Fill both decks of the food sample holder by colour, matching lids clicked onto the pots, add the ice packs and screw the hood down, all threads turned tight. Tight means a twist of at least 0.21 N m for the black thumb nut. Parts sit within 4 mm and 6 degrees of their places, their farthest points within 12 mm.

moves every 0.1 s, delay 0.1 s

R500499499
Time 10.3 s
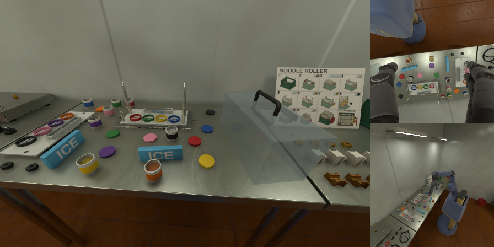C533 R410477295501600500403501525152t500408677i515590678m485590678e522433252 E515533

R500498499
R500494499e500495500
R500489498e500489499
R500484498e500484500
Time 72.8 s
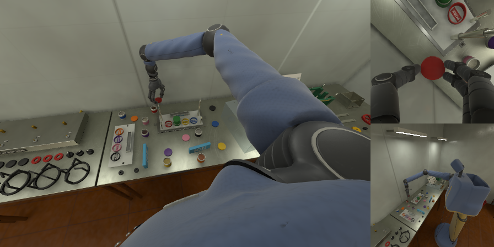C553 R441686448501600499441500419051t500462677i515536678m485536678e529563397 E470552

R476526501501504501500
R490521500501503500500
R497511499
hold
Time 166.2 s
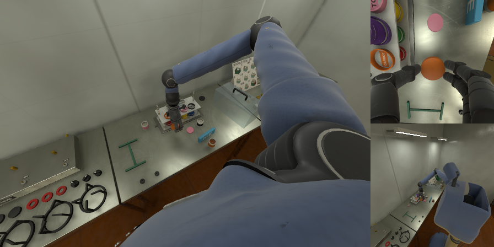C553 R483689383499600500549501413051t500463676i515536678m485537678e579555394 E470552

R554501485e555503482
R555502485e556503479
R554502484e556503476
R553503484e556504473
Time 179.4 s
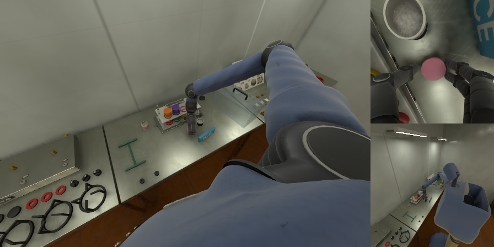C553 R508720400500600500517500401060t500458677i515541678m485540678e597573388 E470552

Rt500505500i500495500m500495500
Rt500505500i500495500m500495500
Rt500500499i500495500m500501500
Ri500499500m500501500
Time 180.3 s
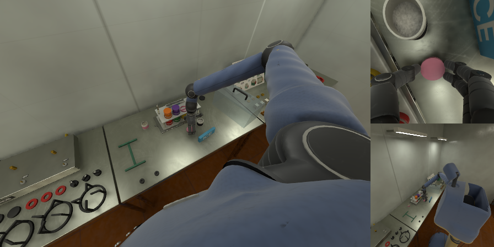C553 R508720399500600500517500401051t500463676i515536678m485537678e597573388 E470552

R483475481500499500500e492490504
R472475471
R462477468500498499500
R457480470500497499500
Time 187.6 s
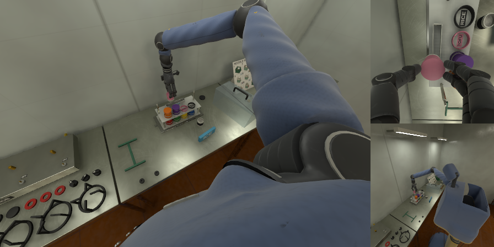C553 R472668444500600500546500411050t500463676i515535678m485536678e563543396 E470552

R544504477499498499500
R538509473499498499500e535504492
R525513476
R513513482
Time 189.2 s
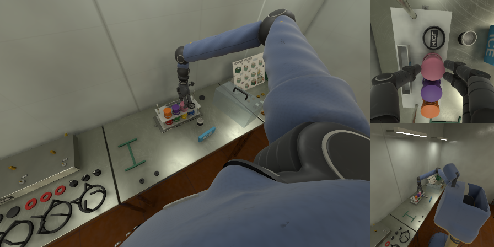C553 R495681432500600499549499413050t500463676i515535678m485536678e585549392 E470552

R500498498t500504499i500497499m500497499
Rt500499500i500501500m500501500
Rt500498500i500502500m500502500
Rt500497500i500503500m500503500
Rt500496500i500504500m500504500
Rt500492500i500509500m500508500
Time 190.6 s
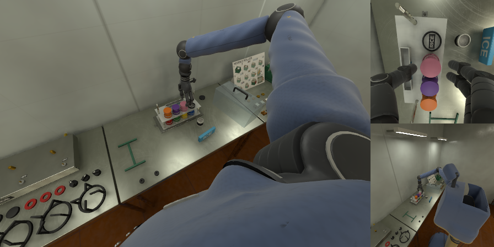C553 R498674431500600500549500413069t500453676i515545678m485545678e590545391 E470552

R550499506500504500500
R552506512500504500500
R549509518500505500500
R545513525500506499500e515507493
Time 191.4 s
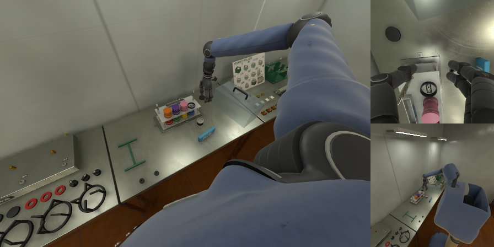C553 R537682450500600499534499406070t500453676i515545678m485545678e610549383 E470552

R517521545501506499500
R509522547501506500500
R503523547502505500500
R497524546502505499500
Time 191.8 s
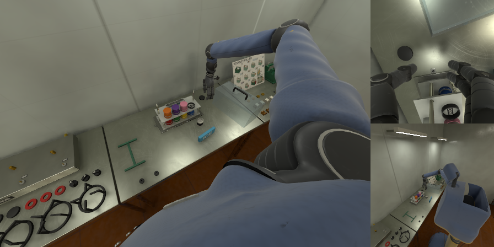C553 R544692471499600498526498403070t500453676i515545678m485545678e599555388 E470552

R492526544502505499500
R488527537502504499500
R487528531502504500500
R489525522502503500500
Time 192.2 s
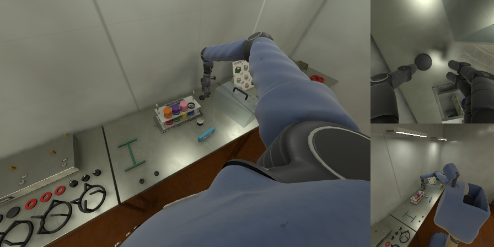C553 R542703487500600498520498402070t500453676i515545678m485545678e576567394 E470552

R492522512
R494515504
R497505499501501500500
R499499498
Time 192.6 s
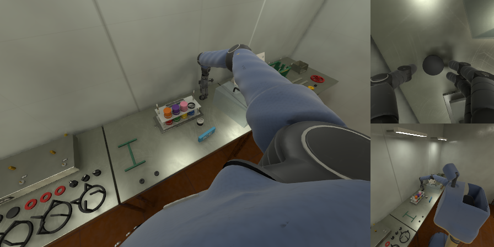C553 R538714495500600499517499402070t500453676i515545678m485545678e560579395 E470552

hold
hold
R500503497
R500511497t500501500i500499500m500499500
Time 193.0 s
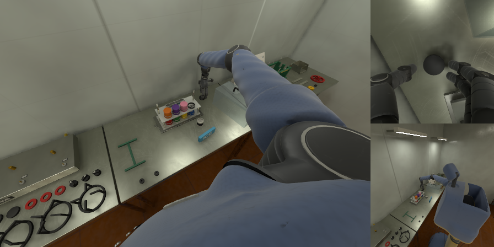C553 R538714495500600500517500401070t500453676i515545678m485545678e559580395 E470552

R500514497t500502500m500498500
R500511497t500507500i500495500m500495500
R501505497t500503500i500498500m500498500
Rt500499500m500500499
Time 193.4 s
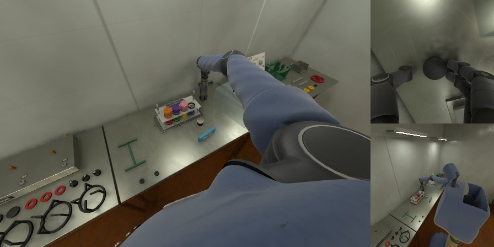C553 R538719495500600499517499401063t500457676i515543678m485543678e555585394 E470552

Ri500501500m500501500
Rt500497500
Rt500499500i500500501m500500501
Rt500504500i500495500m500495500
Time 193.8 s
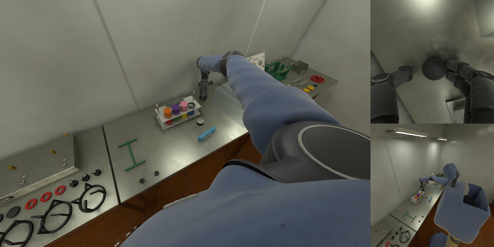C553 R538719496500600499517499401065t500455676i515543678m485543678e554586394 E470552

hold
R500499496t500505500i500495500m500495500
Rt500505500i500495500m500495500
Rt500505500i500495500m500495500
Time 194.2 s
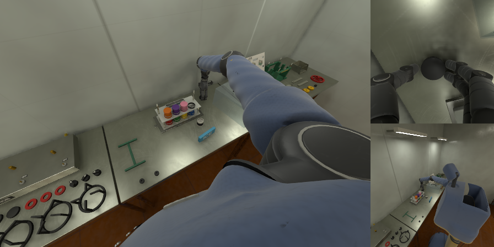C553 R538719496500600499517499401058t500458676i515539678m485539678e554586394 E470552

Rt500505500i500495500m500495500
Rt500501500i500500501m500500501
Rt500503500i500498500m500498500
Rt500506499i500496499m500496499
R501499495t500508498i500495499m500494499
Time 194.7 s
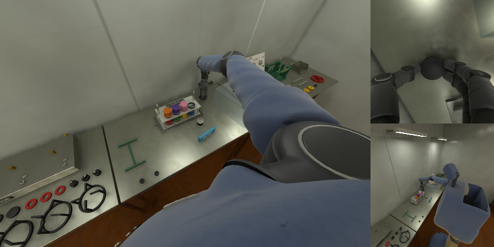C553 R538719496500600499517500401053t500461677i515536678m485536678e554586394 E470552

Rt500508498i500495499
Rt500509498i500494499m500494499
R502492494
R503481491
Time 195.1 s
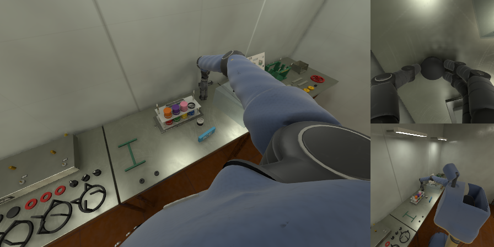C553 R538719495500600499517499401051t500462676i515535678m485536678e555585394 E470552

R507474483500501500500
R510474472500502500500
R512477465500502500500e548474494
R510477458499502500500e547478491
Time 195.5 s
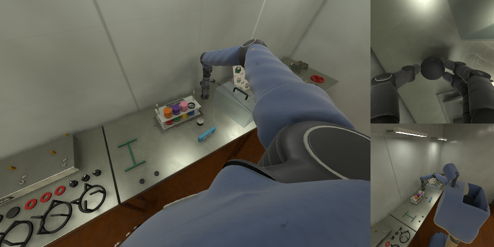C553 R542710487500600501515500401051t500462676i515535678m485536678e573574394 E470552

R507478450499503500500e550482487
R504480446499503500500e548484484
R501481445499503501500
R497483445499504501500
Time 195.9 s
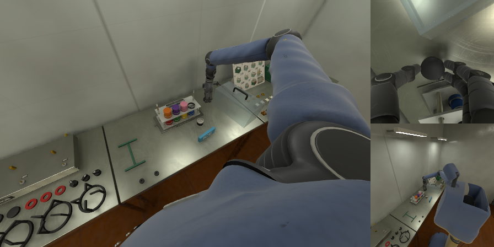C553 R545702467501600501511501401051t500462676i515535678m485536678e598563388 E470552

R495484445498504500500
R491486445498503500500
R487487446499503500500
R484489446499504500500e515498492
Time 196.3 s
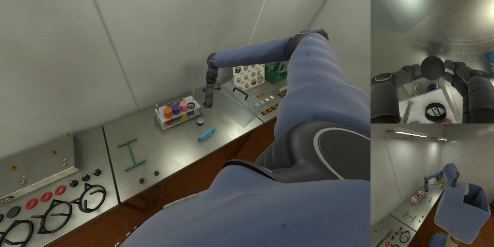C553 R542695444500600501506501400051t500462676i515535678m485536678e614559380 E470552

R481491447498503500500e509498494
R476495449498503500500e503501498
R474500453e498503501
R478508465499502500500e492507505
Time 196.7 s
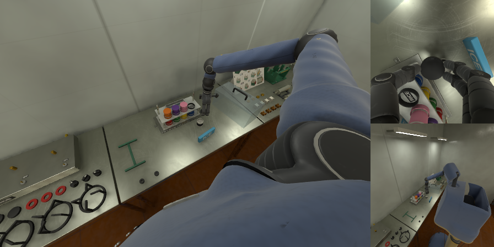C553 R535693424500600501501501400051t500462676i515535678m485536678e620559377 E470552

R485511480
R493509491
R497501497
hold
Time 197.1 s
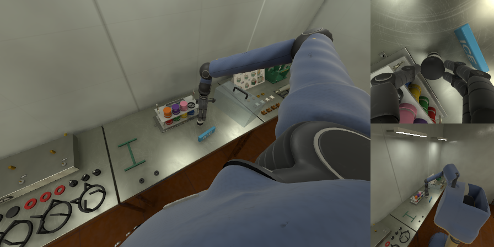C553 R528696414500600500499500400051t500462676i515535678m485536678e617559379 E470552

hold
R498506496
R497515494
R498518495
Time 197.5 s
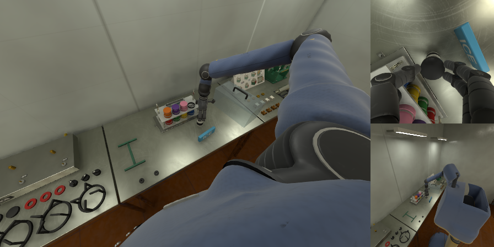C553 R528698414500600500499500400051t500462676i515535678m485536678e617560379 E470552

R499514497
R500508498
hold
hold
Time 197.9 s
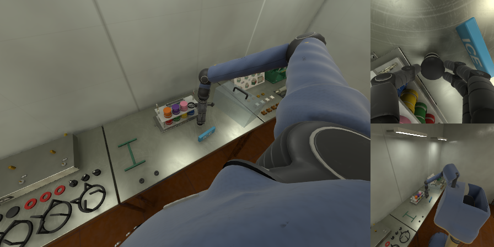C553 R528704413500600500499500400051t500462676i515535678m485536678e615563380 E470552

hold
R499502499
R499505499
R500507499
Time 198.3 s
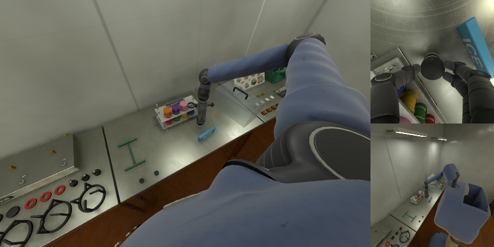C553 R527705413500600500499500400051t500462676i515535678m485536678e615563380 E470552

R500506499
R500504499
hold
hold
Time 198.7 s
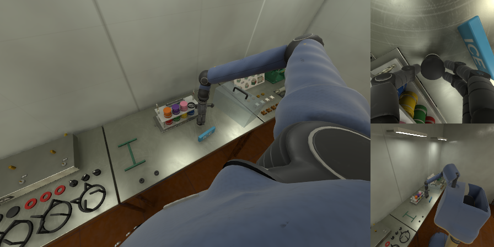C553 R528707414500600500499500400050t500463676i515535678m485536678e614565381 E470552

Rt500511498i500491498m500492499
R500503498t500521495i500483496m500484497
Rt500531489i500475492m500476493
R499503498t500532489i500475493m500475493
R499505498i500475493
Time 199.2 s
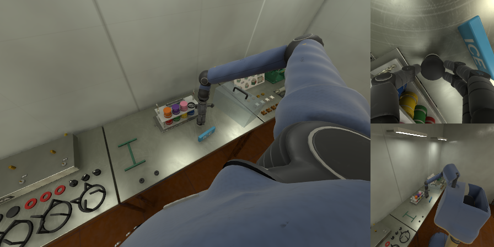C553 R528707414500600500499500400049t500463676i515534678m485535677e614565381 E470552

R499505498
R499506498t500532489
R499508498
R500509498
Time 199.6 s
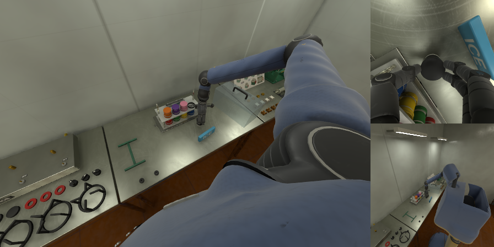C553 R527707414500600499499499400048t500464676i515534677m485535677e614565381 E470552

R500510498
hold
R500510498
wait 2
R499500498t500527491i500480495m500480495
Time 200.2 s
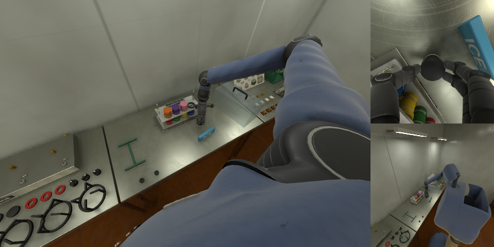C552 R528708414500600499499499400048t500464676i515534677m485535677e614565382 E470552

R499488498t500523493i500482496m500482496e504494498
R498472499501496500500t500521495i500484497m500484497e507485497
R497457500501492500500t500519495i500485497m500485497
R495452503500489500500t500517496i500486497m500486497
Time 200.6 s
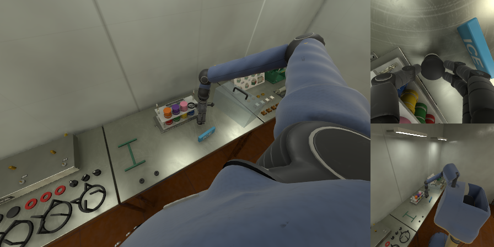C553 R527703413500600499502499400049t500464676i515535678m485535678e615562379 E470552

R492451509500487500500t500516496
R488455517500485500500t500515496i500487497m500487497
R484462524500484499500e484484509
R480469530500485499500i500488497m500488497e476484513
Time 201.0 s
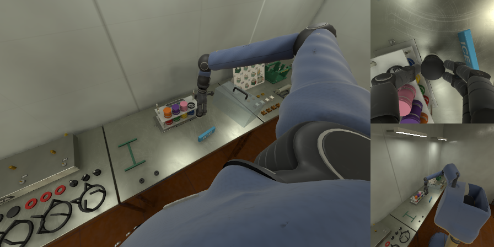C553 R524683418499600500521500402049t500463676i515535678m485535678e616555380 E470552

R477475533500486499500t500514497m500488498e471488515
R476482535500487500500e469491515
R478491532500488500500
R484498523501492500500
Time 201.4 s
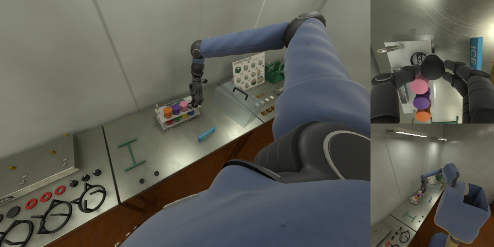C553 R515673433500600499542499409050t500463676i515535678m485535678e605549385 E470552

R490503514501495500500
R496504505
hold
hold
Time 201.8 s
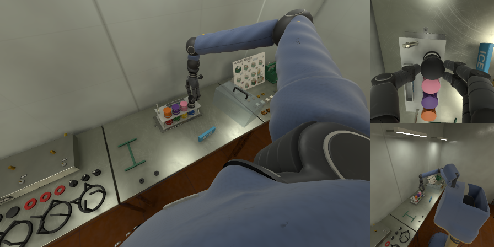C553 R510673440500600499550499413050t500463676i515535678m485535678e597549388 E470552

hold
hold
hold
R499506498
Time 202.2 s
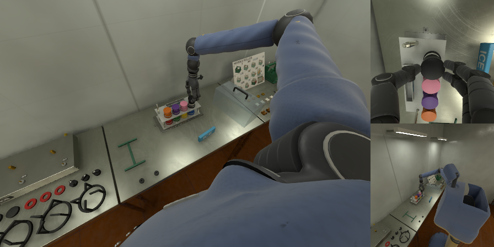C553 R510673440500600500550500413050t500463676i515535678m485535678e597549388 E470552

R498513497
R498515498
R499512499
R500506498
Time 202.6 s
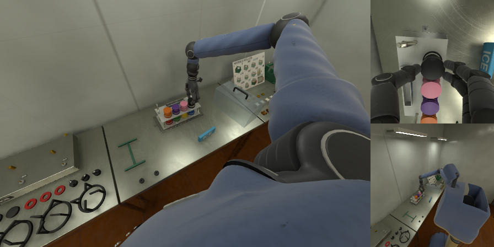C553 R510678440500600500550500413050t500463676i515535678m485535678e596551389 E470552

hold
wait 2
Rt500511498i500492498m500492498
R500498498t500504500i500497500m500497500
Rt500499500i500501500m500501500
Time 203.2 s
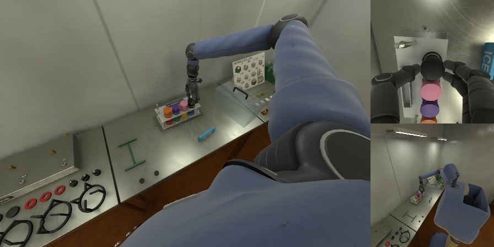C553 R510680440500600500550500413050t500462677i515534678m485535678e596552389 E470552

Rt500498500i500502500m500502500
Rt500497500i500503500m500504500
Rt500497500i500504500m500504500
Rt500492500i500509500m500508500
hold
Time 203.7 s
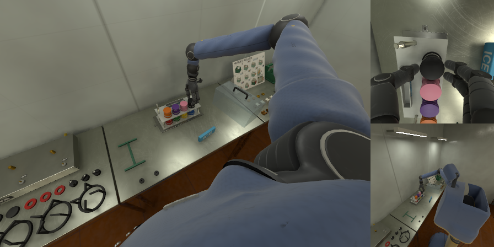C553 R510680440500600500549500413057t500459677i515538678m485539678e596552389 E470552

Rt500496500
R500492499
R500482499
R497477493e502491499
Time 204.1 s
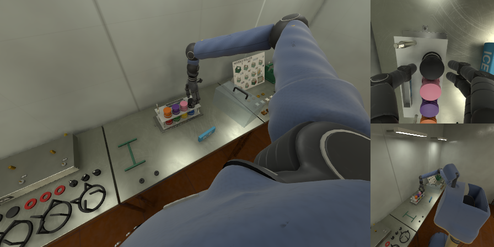C553 R510679440500600500550500413070t500453677i515545678m485545678e596552389 E470552

R492478483e502490499
R486484471
R482492460
R480498455
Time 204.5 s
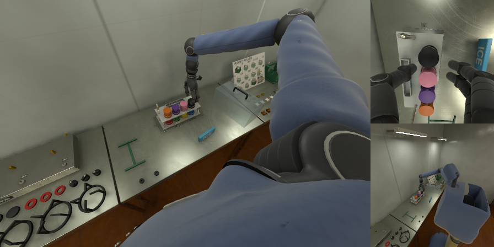C553 R507671433500600500549500413070t500453677i515545678m485545678e598548388 E470552

R479501453
R479504453e493503503
R479506453e489503505
R480508454
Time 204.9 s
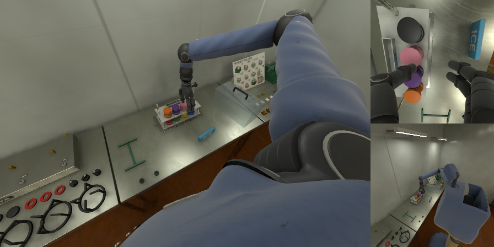C553 R498671414500600501549500413070t500453677i515545678m485545678e596548389 E470552

R481511458
R486515466
R491513479
R496510489
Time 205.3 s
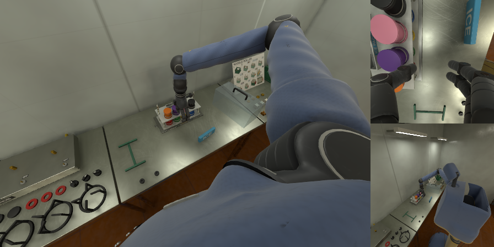C553 R491679397500600500550500413070t500453677i515545678m485545678e591553391 E470552

R499503495
hold
R499498498
hold
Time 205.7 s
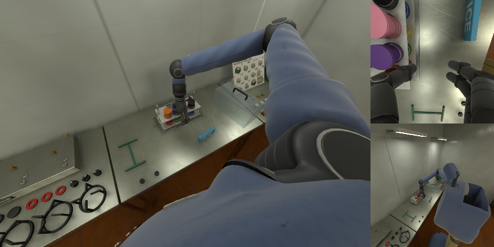C553 R490682394500600500549500413070t500453677i515545678m485545678e590555391 E470552

hold
B500500498
B498500488
B496499472
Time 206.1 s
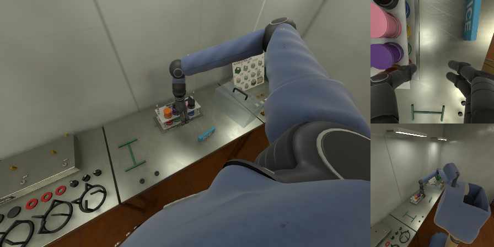C553 R490682394500600500550500413070t500453677i515545678m485545678e590555391 E470552

B494498456
B492498444
B492498440
B492498441
